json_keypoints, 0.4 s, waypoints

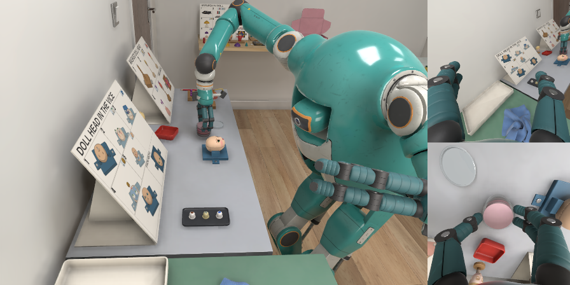R 336 -367 799, 1 0 -100, 0 100 0, 52, tips 0 -36 145, 12 33 147, -12 32 146. L 412 411 1118, 62 -79 -7, -73 -54 -42, 126, tips 0 75 145, 12 -74 147, -12 -74 147. Base. Camera 676 667 1346, -30 -81 -50, -94 33 3
{"right": {"points": [334.6, -367.2, 918.5, 335.6, -403.1, 798.5, 335.7, -331.4, 798.5], "thumb": [0.0, -36.5, 145.3], "index": [11.5, 32.6, 146.6], "middle": [-11.5, 32.0, 145.9]}, "left": {"points": [338.4, 505.7, 1126.1, 358.8, 372.1, 1087.8, 465.8, 450.9, 1148.5], "thumb": [0.0, 75.2, 145.4], "index": [11.5, -74.1, 146.5], "middle": [-11.5, -74.1, 146.5]}, "base": [0.0, 0.0, 0.000]}

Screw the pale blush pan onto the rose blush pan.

{"right": {"points": [334.4, -368.6, 916.2, 321.2, -393.0, 796.1, 349.4, -343.4, 796.4], "thumb": [0.0, -24.9, 143.4], "index": [11.5, 24.9, 145.7], "middle": [-11.5, 23.5, 144.4]}, "left": {"points": [338.7, 505.6, 1125.7, 359.0, 372.0, 1087.4, 466.1, 450.8, 1148.0]}}
